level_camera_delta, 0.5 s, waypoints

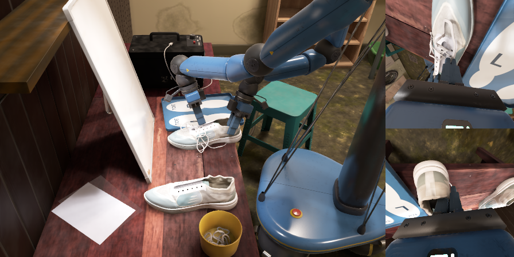R 149 768 1018, -34 89 -30, 34 -19 -92, 9. L 40 748 1051, 35 90 -27, -10 32 94, 1. Base. Camera 825, 1 60 80, 100 -1 0

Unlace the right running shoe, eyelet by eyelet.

R500504500501500500491 L496429436524499533499 B500500500
